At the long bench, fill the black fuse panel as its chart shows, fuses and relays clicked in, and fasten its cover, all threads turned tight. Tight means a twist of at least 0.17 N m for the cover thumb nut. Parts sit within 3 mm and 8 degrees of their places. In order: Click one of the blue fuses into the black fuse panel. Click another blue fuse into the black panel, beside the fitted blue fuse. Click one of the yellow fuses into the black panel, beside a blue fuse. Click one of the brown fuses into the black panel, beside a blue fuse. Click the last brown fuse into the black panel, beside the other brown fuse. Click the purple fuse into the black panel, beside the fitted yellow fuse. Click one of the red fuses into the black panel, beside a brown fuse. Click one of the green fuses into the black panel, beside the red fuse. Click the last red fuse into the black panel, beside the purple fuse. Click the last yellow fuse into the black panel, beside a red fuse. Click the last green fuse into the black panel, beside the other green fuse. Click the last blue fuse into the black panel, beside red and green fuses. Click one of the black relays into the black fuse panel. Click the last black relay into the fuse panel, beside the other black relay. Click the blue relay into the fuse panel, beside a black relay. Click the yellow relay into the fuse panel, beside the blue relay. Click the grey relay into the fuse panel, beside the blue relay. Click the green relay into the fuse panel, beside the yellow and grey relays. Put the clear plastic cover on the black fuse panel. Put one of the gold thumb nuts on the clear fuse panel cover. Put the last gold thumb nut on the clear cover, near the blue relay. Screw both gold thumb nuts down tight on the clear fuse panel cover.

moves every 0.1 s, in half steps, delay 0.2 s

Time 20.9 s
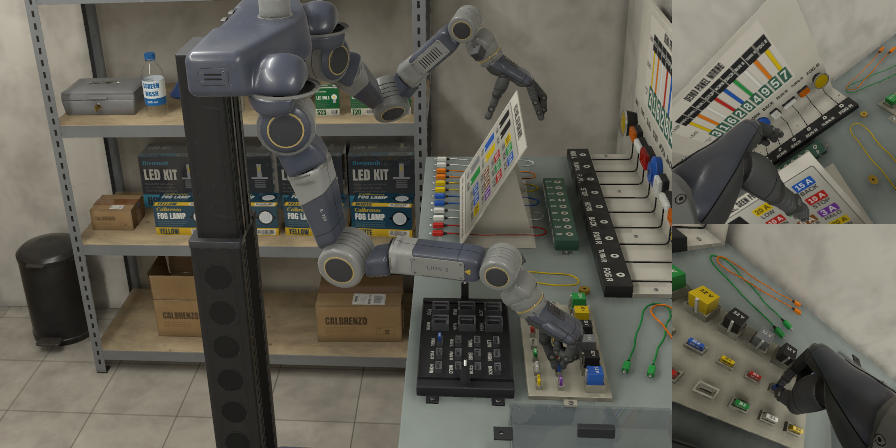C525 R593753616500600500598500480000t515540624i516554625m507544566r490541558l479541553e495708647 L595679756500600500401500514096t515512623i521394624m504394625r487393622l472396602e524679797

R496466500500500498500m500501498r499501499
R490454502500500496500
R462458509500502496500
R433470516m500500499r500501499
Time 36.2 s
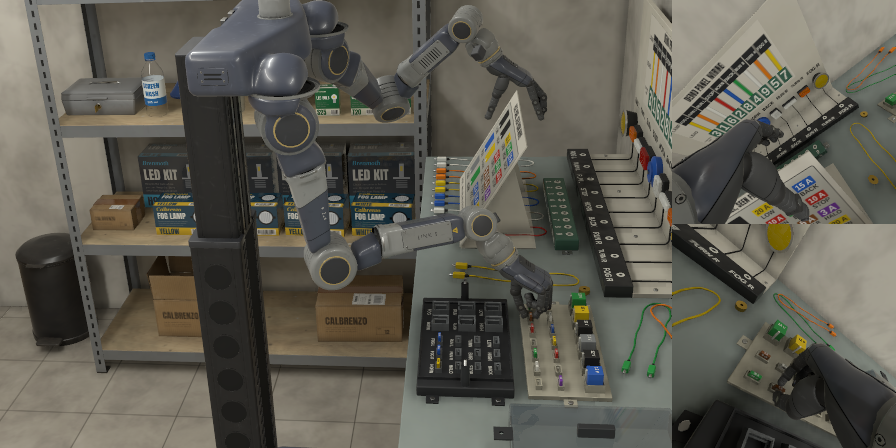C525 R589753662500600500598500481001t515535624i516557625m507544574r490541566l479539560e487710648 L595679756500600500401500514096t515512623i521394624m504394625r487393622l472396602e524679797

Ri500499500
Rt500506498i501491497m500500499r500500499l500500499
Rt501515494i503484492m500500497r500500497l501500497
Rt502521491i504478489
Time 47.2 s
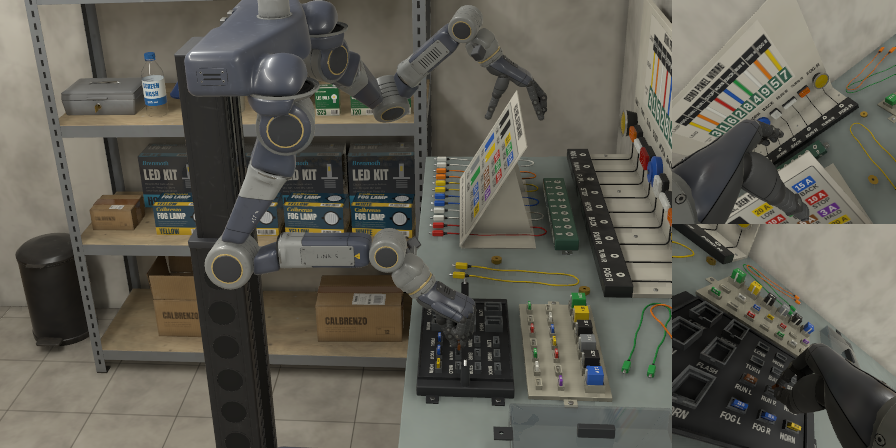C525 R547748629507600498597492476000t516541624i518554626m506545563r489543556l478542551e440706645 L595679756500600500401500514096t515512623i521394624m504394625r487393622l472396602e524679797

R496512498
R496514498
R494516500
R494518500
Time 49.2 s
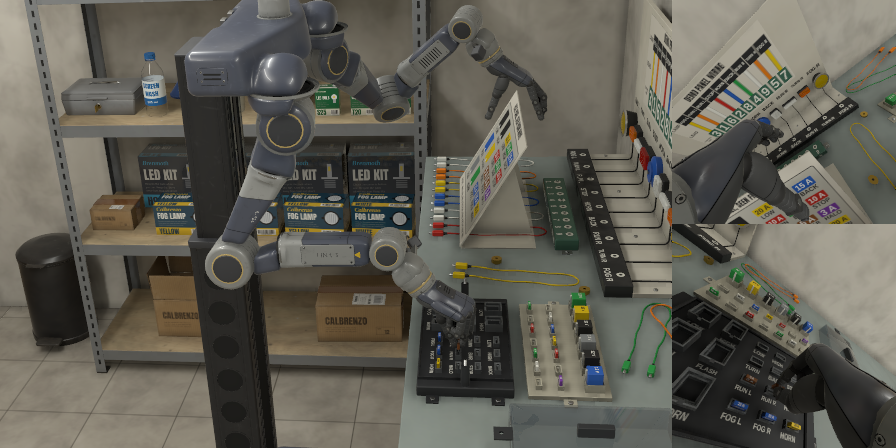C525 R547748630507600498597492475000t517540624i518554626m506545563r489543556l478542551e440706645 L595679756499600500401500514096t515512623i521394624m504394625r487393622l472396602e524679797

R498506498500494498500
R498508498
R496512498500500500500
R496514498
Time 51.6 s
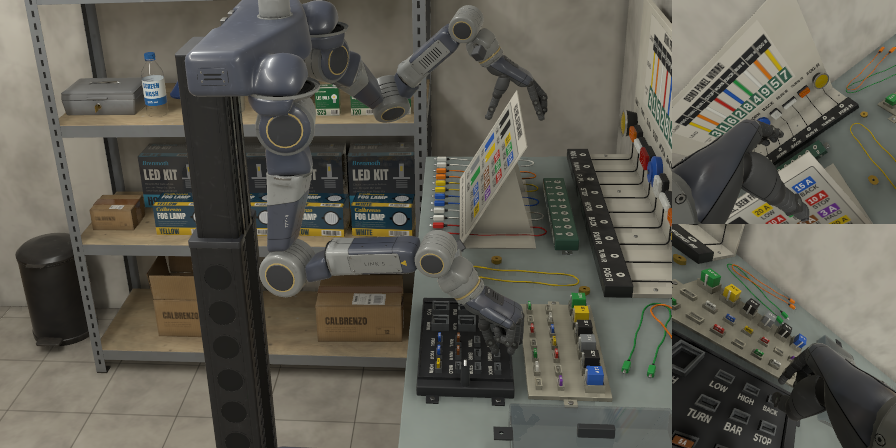C525 R570745617505600500598495480005t515532624i516561626m506543571r490540565l478540557e466712646 L595679756500600500401500514096t515512623i521394624m504394625r487393622l472396602e524679797

R578506455500498502500m500500502
R565516464500498502500m500500502l501500501
R537530477498500502500
R514538490498500502500l501500501
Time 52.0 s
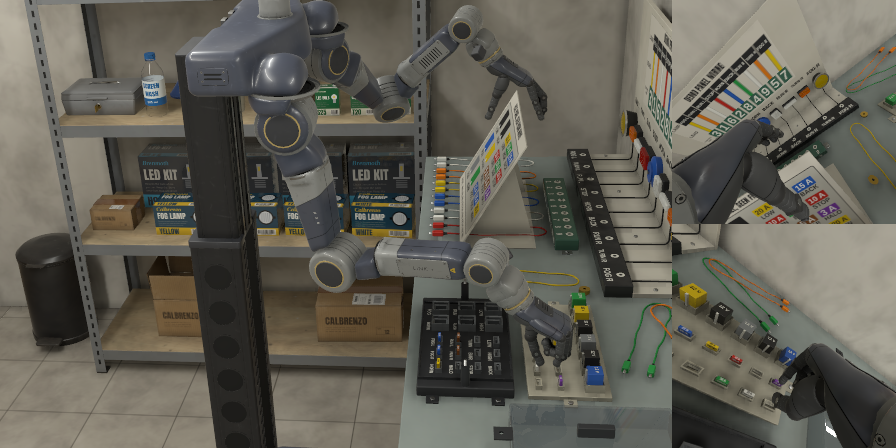C525 R588746607501600501598499481005t515532624i515561626m506543573r490540566l478539559e491709644 L595679756500600500401500514096t515512623i521394624m504394625r487393622l472396602e524679797

R500530498
R498514500
R496506500
R498502500
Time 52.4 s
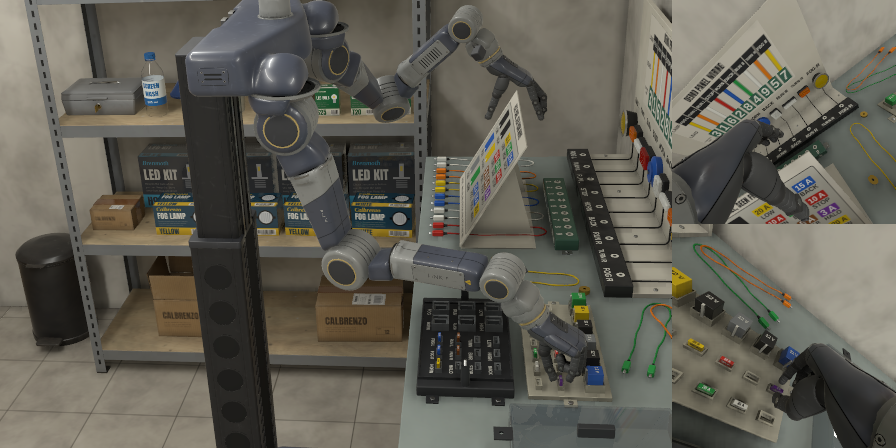C525 R592753605500600500598500481005t515532624i515561626m506543574r490540566l479539559e497707642 L595679756500600500401500514096t515512623i521394624m504394625r487393622l472396602e524679797

hold
hold
Rt500504500i501495500
Rt500505500i501494500
Rt500505500i501494500
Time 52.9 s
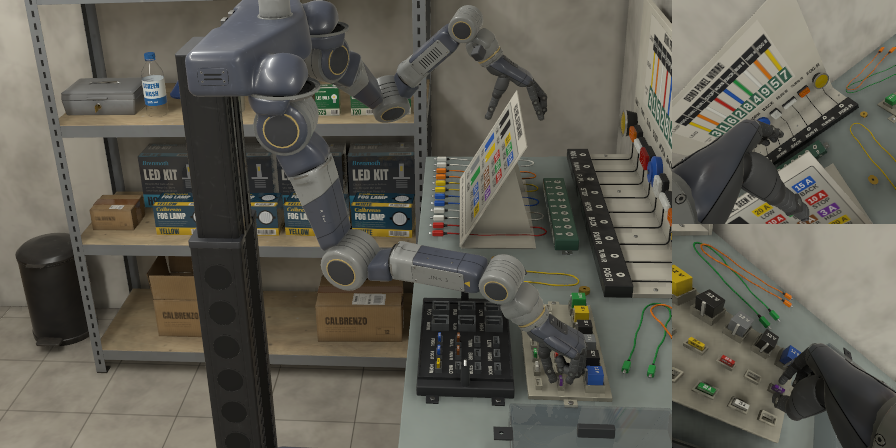C525 R592753605500600500598500481005t515532624i515561626m506543574r490540566l479539559e497707642 L595679756499600500401500514096t515512623i521394624m504394625r487393622l472396602e524679797

Rt500505500i501493500
Rt500504500i501494499
Rt500501499i500497499
R498500500t501509496i501490496m500500499r500500498l500500499
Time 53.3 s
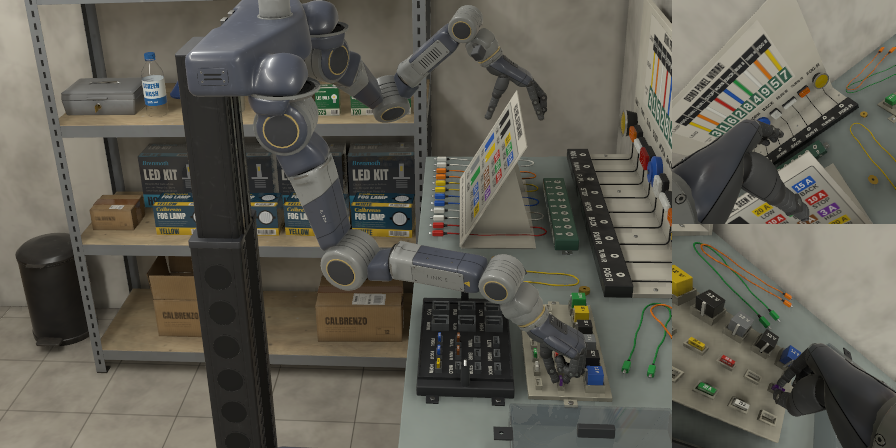C525 R592753605500600500598500481000t515537625i516556626m506543574r490540566l479539559e497707642 L595679756500600500401500514096t515512623i521394624m504394625r487393622l472396602e524679797

Rt502518492i503483492m500500497r500500497l500500497
Rt503523490i505478489
Ri504478490m500500497r500500497
Rt502521492m500500497r500500497l501501498
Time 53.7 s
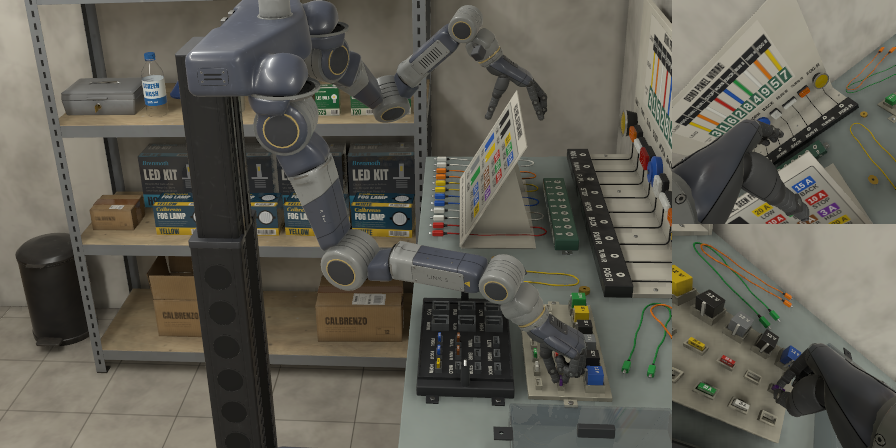C525 R592753605500600500598500481000t515538624i517553625m506543573r490540565l479540558e497707642 L595679756499600500401500514096t515512623i521394624m504394625r487393622l472396602e524679797

Rm500500497l501501498
Rm500500497r500500497l501501498
Rm500500497r500500497l500500498
hold
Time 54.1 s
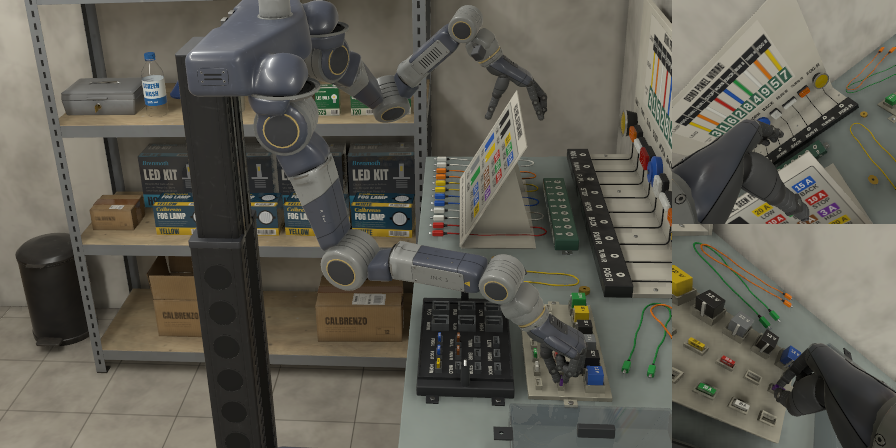C525 R592753605500600500598500481000t515540624i517553626m506543569r490540562l479540555e497707642 L595679756500600500401500514096t515512623i521394624m504394625r487393622l472396602e524679797

R496492500t503520491i504478489m500500497r500501497l500500498
R496484500e506498508
R498470500500502498500
R494460500m500501498r499501499l500501499
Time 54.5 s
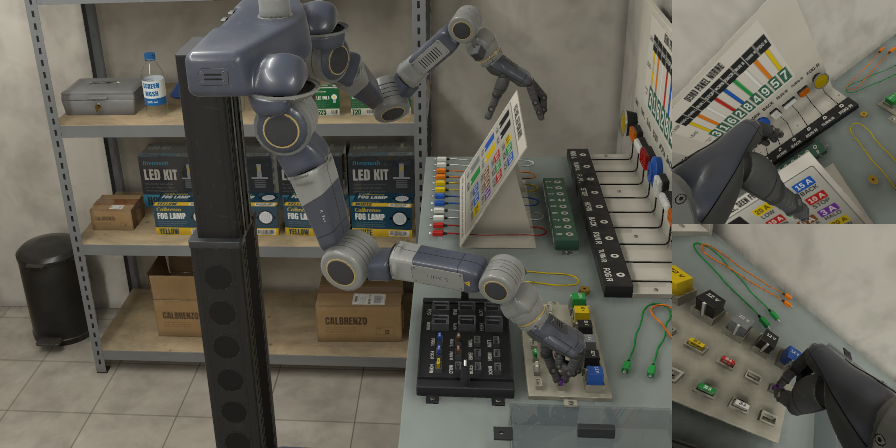C525 R592753605500600500598500481000t515540624i517554626m506543566r490540559l479540553e496707642 L595679756499600500401500514096t515512623i521394624m504394625r487393622l472396602e524679797

R472458505500502498500
R448466512500502496500
R427480519i504479490m500501499r500501499l500501499
R415492523500500498500
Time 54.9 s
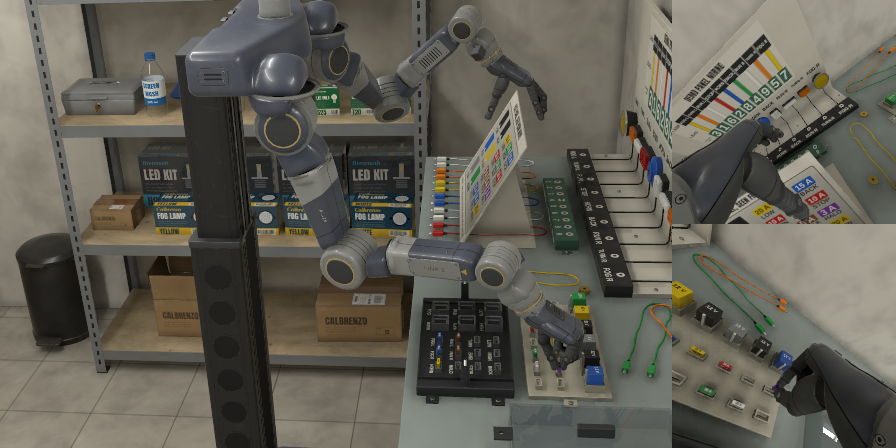C525 R591746605501600500598499480000t515539624i517553625m506544564r490541557l479541552e495708644 L595679756499600500401500514096t515512623i521394624m504394625r487393622l472396602e524679797

R409500525500502498500
R409500525500502496500
R411500525
R413502523500500498500
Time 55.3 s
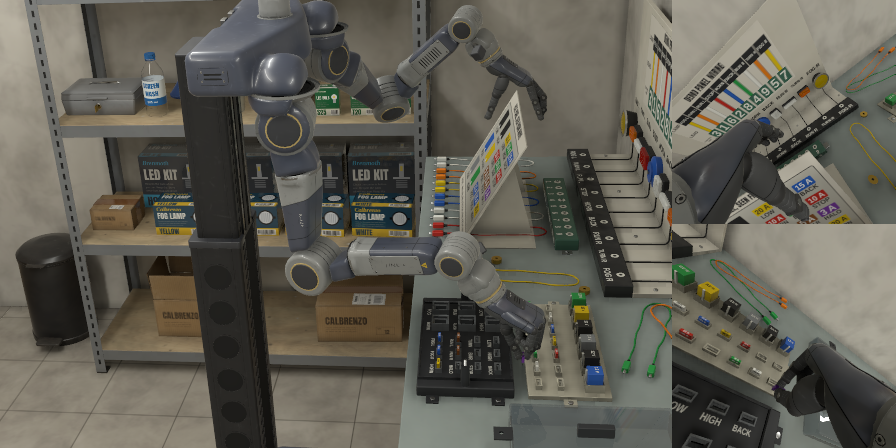C525 R575743610504600499598496479000t515539624i516553625m506545563r490542556l478542551e476712646 L595679756499600500401500514096t515512623i521394624m504394625r487393622l472396602e524679797

R419502523500502498500
R427504521500502498500
R446514514
R466522507500500498500
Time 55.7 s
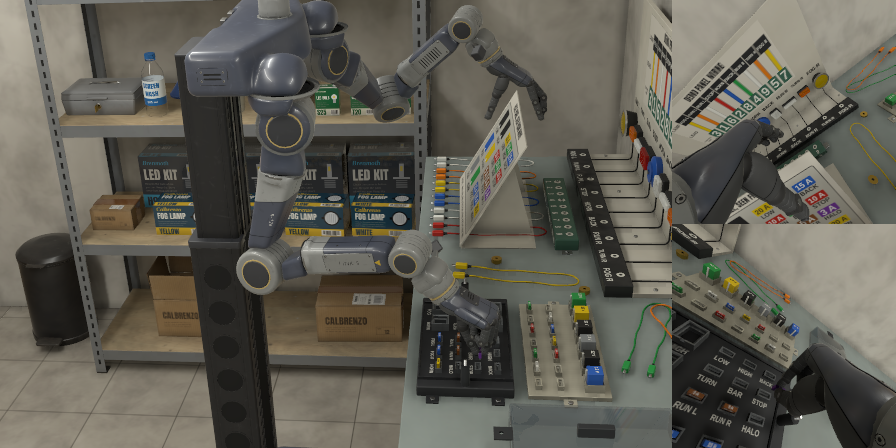C525 R554743616506600498597493477000t515539624i516553625m506545563r490542556l478542551e453710646 L595679756499600500401500514096t515512623i521394624m504394625r487393622l472396602e524679797

R484522503
R494516500
hold
hold
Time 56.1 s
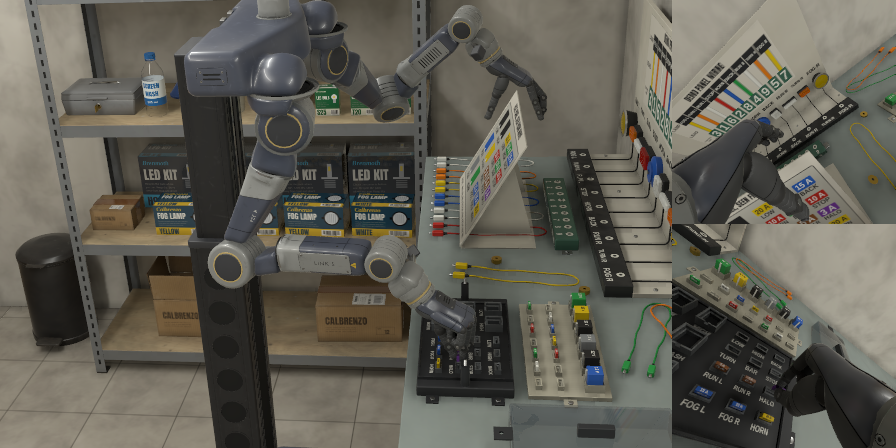C525 R546747618508600498597492477000t515539624i516553625m506545563r490542556l478542551e442706646 L595679756500600500401500514096t515512623i521394624m504394625r487393622l472396602e524679797

hold
R498500500500502500500
R500502500
R500506500
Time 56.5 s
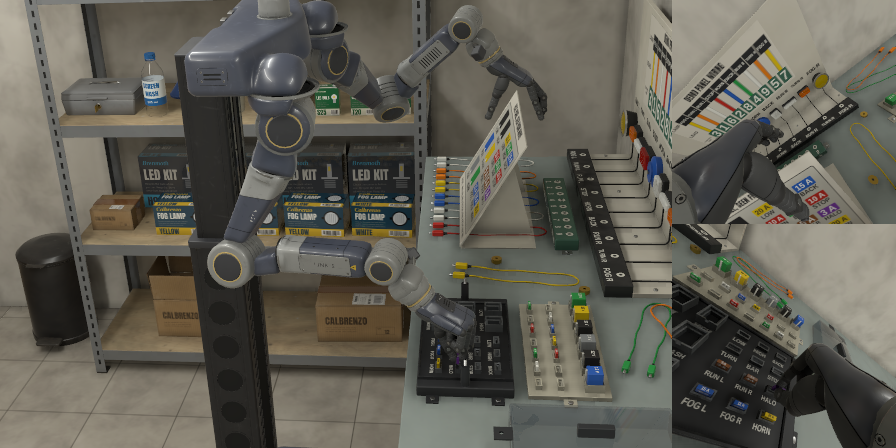C525 R546748618508600498597492477000t515539624i516553625m506545563r490542556l478542551e442706646 L595679756500600500401500514096t515512623i521394624m504394625r487393622l472396602e524679797

R498508500
R496510498
R496514498
R494518498
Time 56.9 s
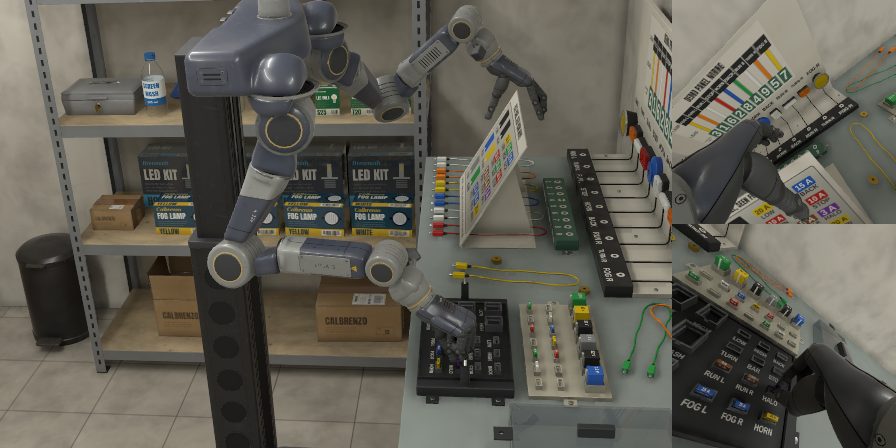C525 R546749618508600498597492476000t515539624i516553625m506545563r490542556l478542551e442706646 L595679756500600500401500514096t515512623i521394624m504394625r487393622l472396602e524679797

R494520498t504520491r500501500
hold
hold
hold
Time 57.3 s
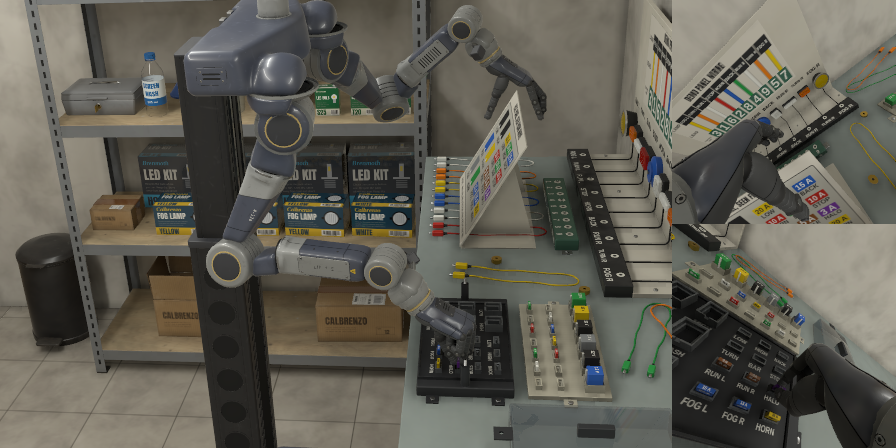C525 R546750618508600498597491476000t515540623i516553625m506545563r490543556l478542551e442706646 L595679757500600500401500514096t515512623i521394624m504394625r487393622l472396602e524679797

hold
R496506498t503515494i503484493
R498502498500500500500t501505498i501494498
R498496498t500499500i500501500
R498490500t500498500i500502500
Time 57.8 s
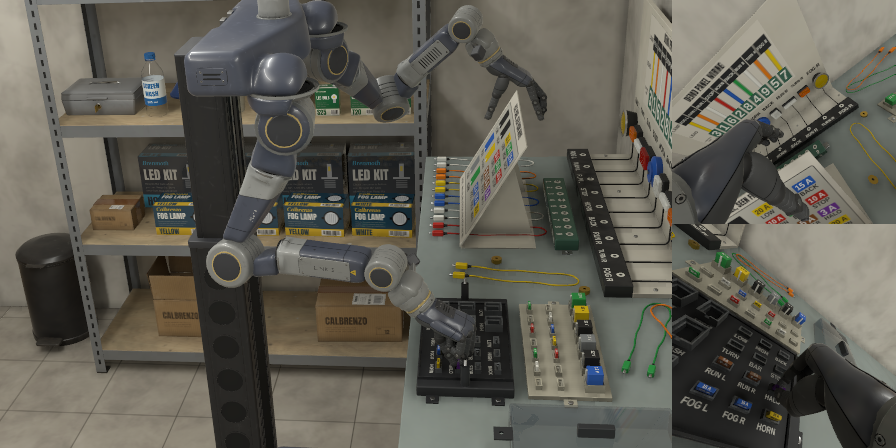C525 R546751618508600498597492476000t515539623i516553625m506545563r490543556l478542551e442706646 L595679756500600500401500514096t515512623i521394624m504394625r487393622l472396602e524679797

R500480500t500497500i500503500
R506472506t500496500i499504500
R523476519500500502500t500497500i499505500m500500502r500499501l500499501
R543482535502498504500i499504500m500501504r500500503l501498504
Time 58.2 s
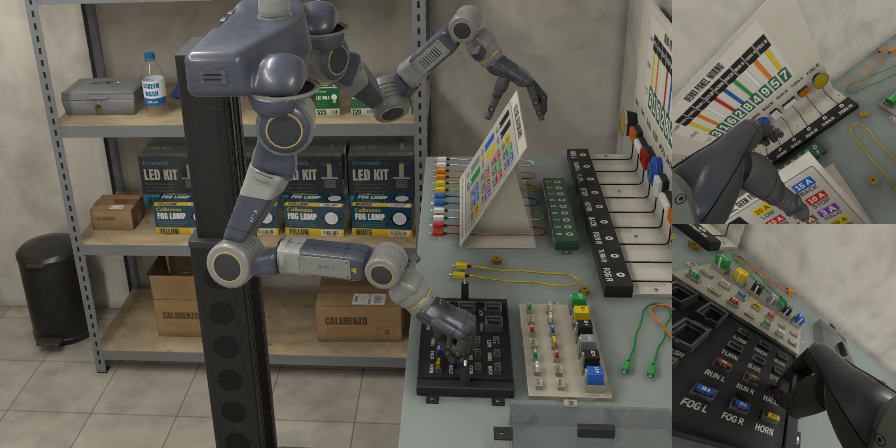C525 R546749618508600498597492476000t515537623i516555625m507545563r490543556l478542551e442706646 L595679756499600500401500514096t515512623i521394624m504394625r487393622l472396602e524679797

R564492550502498504500t501499501i500503500m500499505r500499504l500499503
R576498559500498504500m500498507r500499503l501498505
R582498565500498504500t500499501i500501500m500499505r500497504l500499503
R584498567r500498504l500500503
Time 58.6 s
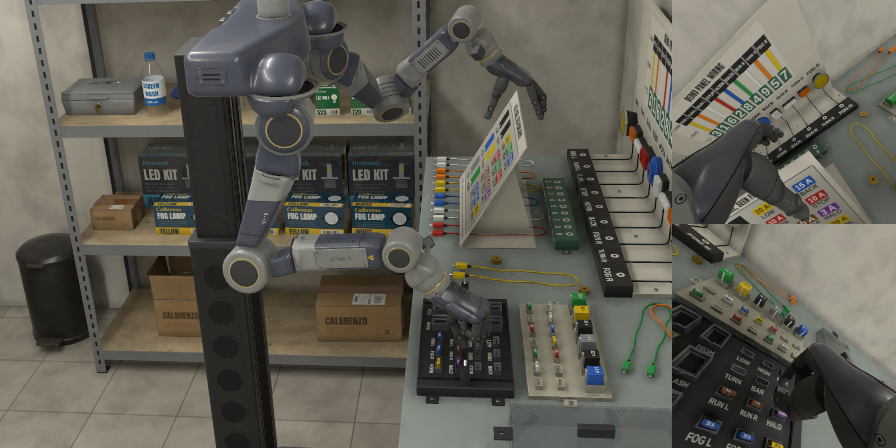C525 R555745625506600499597494477004t515534624i516560625m507545566r490542559l478541554e451709645 L595679756500600500401500514096t515512623i521394624m504394625r487393622l472396602e524679797

R584498567500498502500t500499500m500500502l500500502
R580500565502496504500m500500502r500500502
R574506559r500500502l500500501
R560514548500498502500m500500502r500500502l500500501
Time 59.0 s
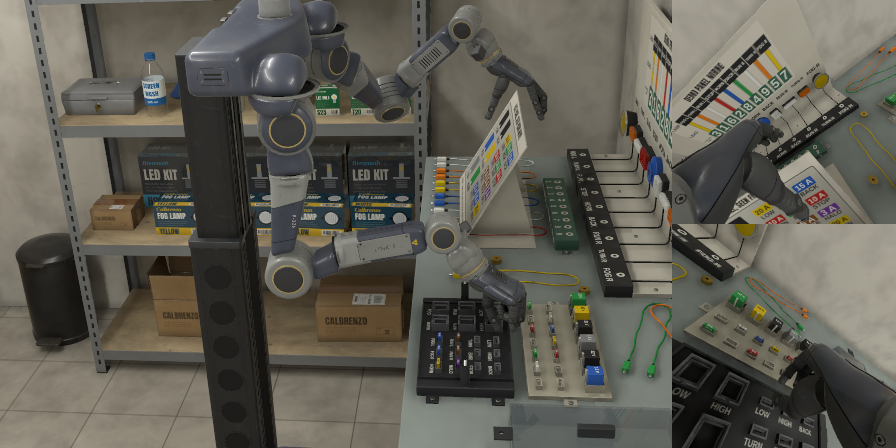C525 R574745640503600499598497478005t515533624i516561625m507544571r490540563l478540557e470712645 L595679756500600500401500514096t515512623i521394624m504394625r487393622l472396602e524679797

R535528529500498502500
R514536512502498502500
R502530502
R498516498l501499501
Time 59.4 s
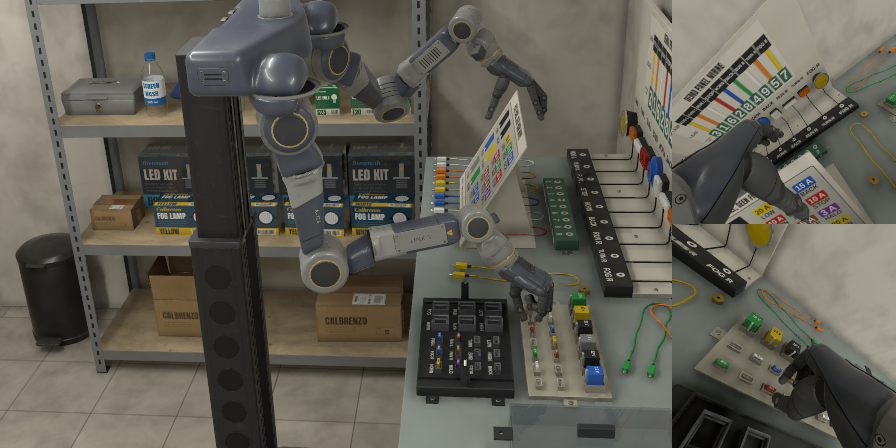C525 R587749651500600499598500480006t515532624i516561625m507544574r490540565l478540559e484711647 L595679757499600500401500514096t515512623i521394624m504394625r487393622l472396602e524679797

R496508496
hold
hold
hold
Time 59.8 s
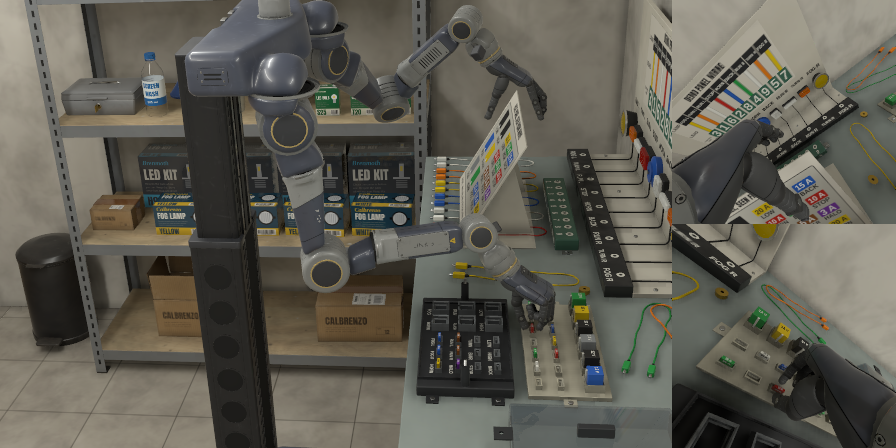C525 R587753651500600500598500481006t515532624i516561625m507544574r490540566l479539560e484711647 L595679756500600500401500514096t515512623i521394624m504394625r487393622l472396602e524679797

R498498500t500505500i500495500
hold
Ri501495500
Rt500505500i501494500
Rt500504500i501495500
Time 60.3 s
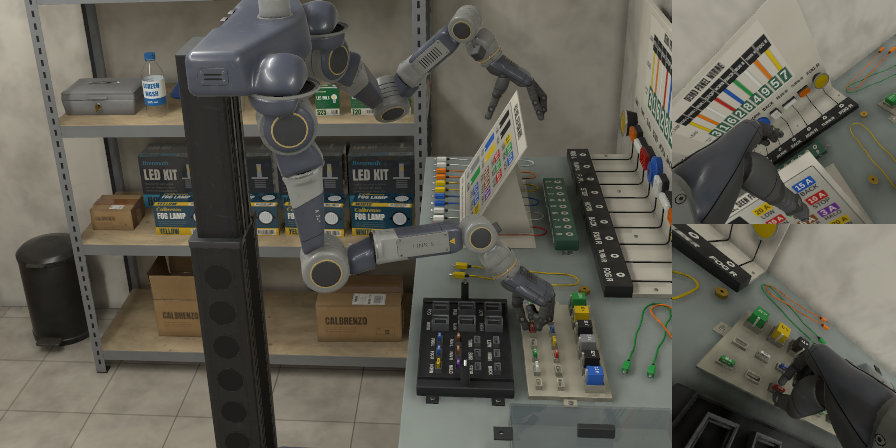C525 R587753651500600500598500481001t515535624i516558626m507544574r490540566l479539560e484711647 L595679756499600500401500514096t515512623i521394624m504394625r487393622l472396602e524679797

Rt500504500i501494500
Rt500507497i501491496l500500499
Rt502516493i503483492m500500497r500500497l500500498
Rt503523489i504478488l501500497
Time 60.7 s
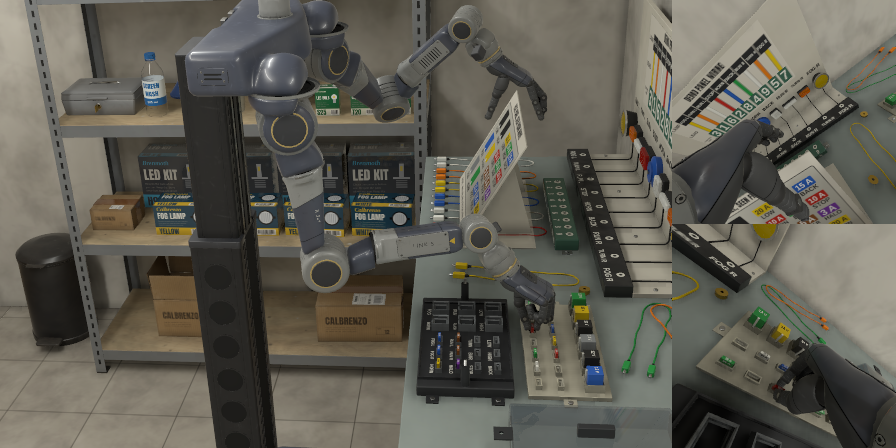C525 R588753651500600500598500481000t515538625i516555627m507544574r490540566l479539560e484711647 L595679756500600500401500514096t515512623i521394624m504394625r487393622l472396602e524679797

Rt503522490i504479489m500500497r500500497
Rm500500497r500500497l501501497
Rm500500497r500500497
Rt503520492i504478490m500500497l500500498
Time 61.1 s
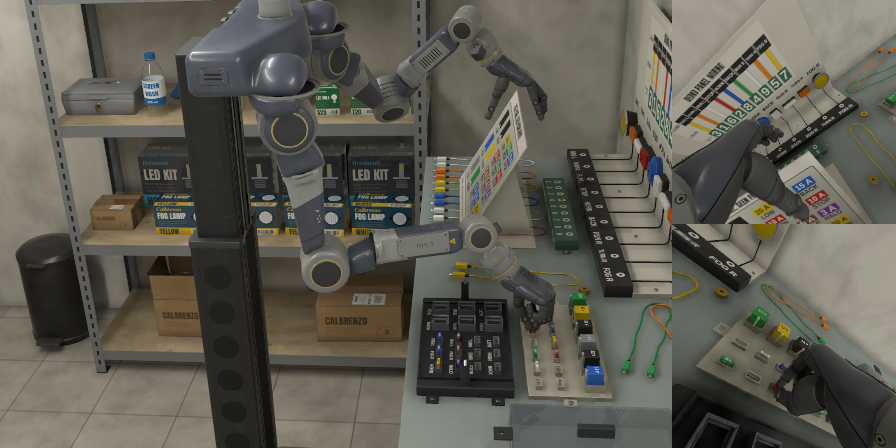C525 R588753651500600500598500481000t515540624i517554625m507544571r490540563l479539557e484711647 L595679756499600500401500514096t515512623i521394624m504394625r487393622l472396602e524679797

Rm500500497r500500497l500500498
hold
Rm500500497r500501497l500501498
R498496500
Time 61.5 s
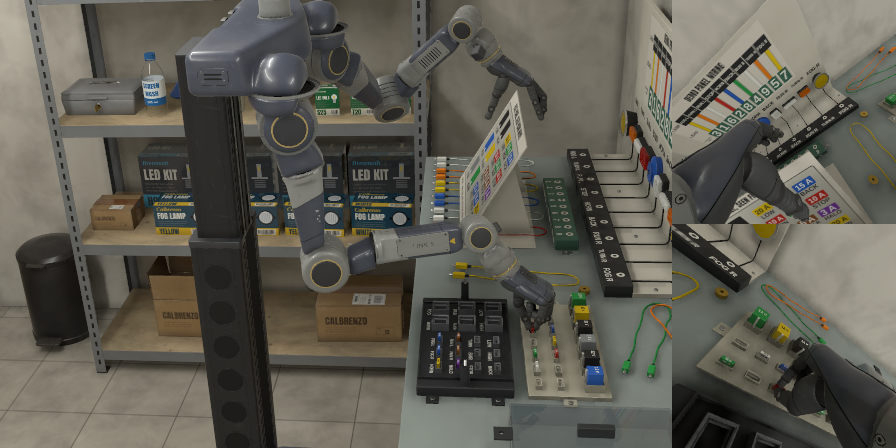C525 R588753651500600500598500481000t515540624i516554625m507544567r490540559l479540554e484711647 L595679756500600500401500514096t515512623i521394624m504394625r487393622l472396602e524679797

R496488500t503521491m500500497l500501498
R496474498500502498500
R496460498500502496500m500501498r499501499l500501499
R480456493498502496500
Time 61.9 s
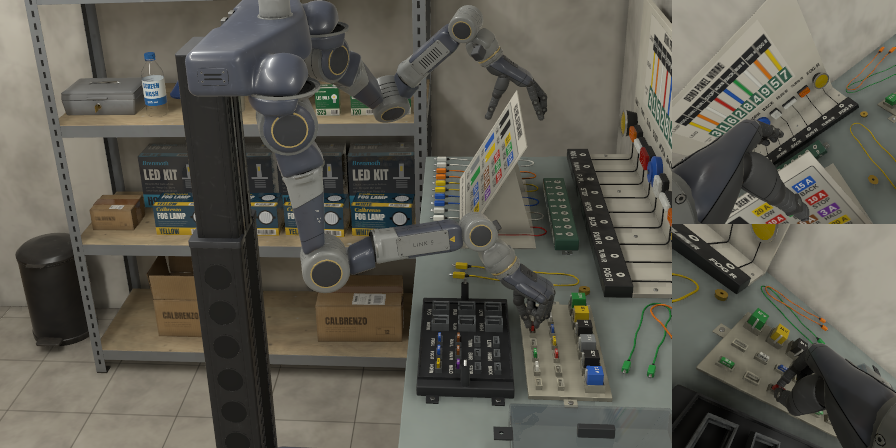C525 R587752651500600500598500480000t515540624i516553625m507544564r491540557l479541552e484711647 L595679756499600500401500514096t515512623i521394624m504394625r487393622l472396602e524679797

R453464484498502496500
R429478472500502496500r500502499
R413490465500502496500
R409498465
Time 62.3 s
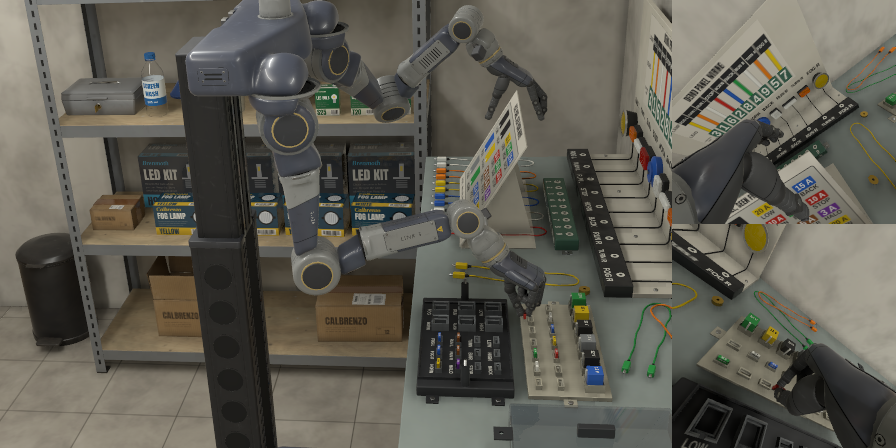C525 R583744650503600499598497479000t515540624i516553625m507545563r490541556l478541551e479711646 L595679757499600500401499514096t515512623i521394624m504394625r487393622l472396602e524679797

R415500467500502498500
R431508474500502496500
R453520482498502496500
R474524489
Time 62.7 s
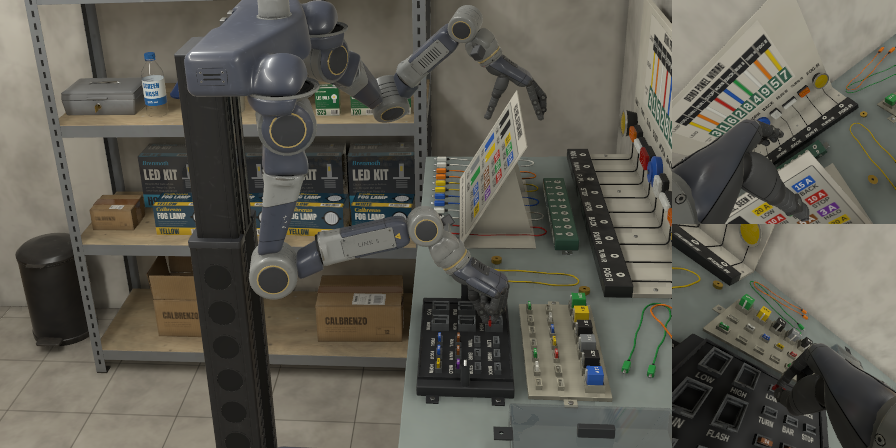C525 R563743642506600499597494477000t515540624i516553625m507545563r490543556l478542551e460711643 L595679756500600500401500514096t515512623i521394624m504394625r487393622l472396602e524679797

R488518494
R496510498
R498504500
hold
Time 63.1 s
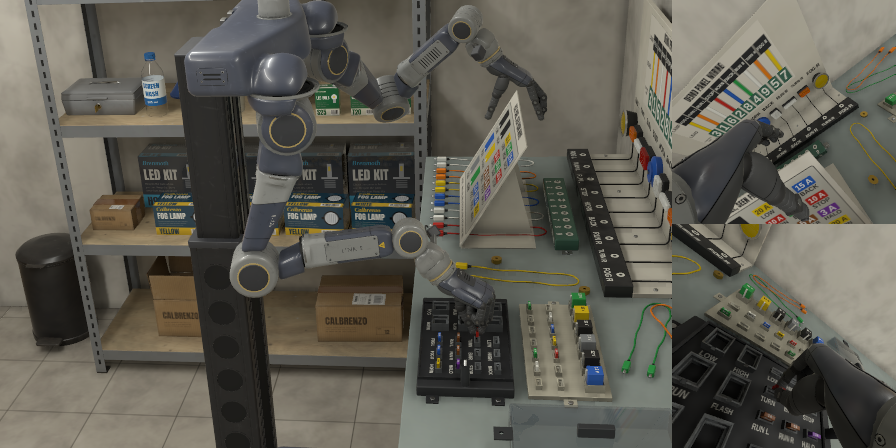C525 R558747640507600498597492477000t515540624i516553625m507545563r490543556l478542551e451709642 L595679756499600500401500514096t515512623i521394624m504394625r487393622l472396602e524679797

hold
R498500500
R498502500500498500500
R498504500
R498508498
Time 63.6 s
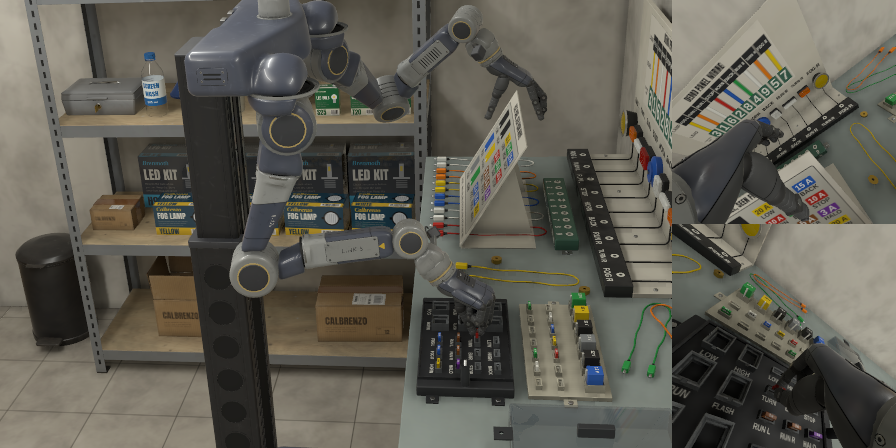C525 R558748640507600498597492477000t515540624i516553625m507545563r490543556l478542551e451709642 L595679756500600500401500514096t515512623i521394624m504394625r487393622l472396602e524679797

R498510498
R496514498
R494516498
R494520498
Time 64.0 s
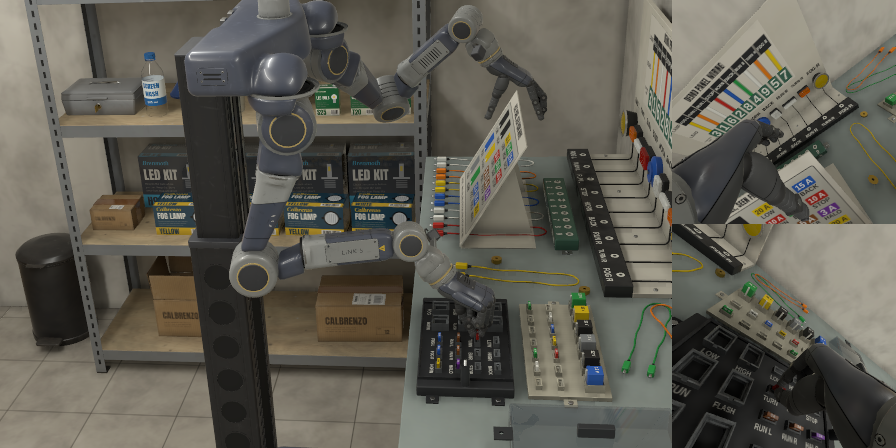C525 R558749640508600498597492478000t515540624i516553625m507545563r490543556l478542551e451709642 L595679756500600500401500514096t515512623i521394624m504394625r487393622l472396602e524679797

hold
hold
R494510498
hold
